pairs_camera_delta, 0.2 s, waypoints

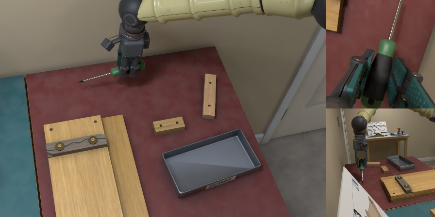R -106 -124 1275, -16 54 83, -20 -84 50, 32. Base. Camera 1099, 8 -57 -82

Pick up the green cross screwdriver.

position x=+27 y=+3 z=-28 rotation rx=+2.9 ry=+6.5 rz=-6.6 grip=-10 | base forward=+0 left=+0 turn_left=+0.0
